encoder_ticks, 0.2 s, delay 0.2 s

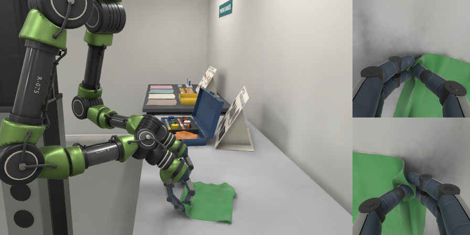R joints -38 -26 117 -43 -52 -123, 374 -94 846, 26 0 -97, -96 6 -26, 0, tips 0 -4 145, 12 2 146, -12 3 148. L joints -37 -26 117 -42 -51 -125, 376 99 846, 26 0 -97, 96 5 26, 0, tips 0 7 145, 12 -4 147, -12 -5 147. Torso joints 689. Base. Camera 355 -984 1351, -1 97 -24, 100 1 1
1615,1754,3375,1563,1453,644,0,0,-4,145,12,2,146,-12,3,148,1632,1750,3376,1574,1469,625,0,0,7,145,12,-4,147,-12,-5,147,689,0,0,2048

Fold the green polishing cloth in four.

1621,1759,3363,1563,1463,644,0,0,16,133,12,-15,137,-12,-16,137,1637,1755,3365,1574,1477,626,0,0,-14,133,12,13,137,-12,13,137,689,0,0,2048
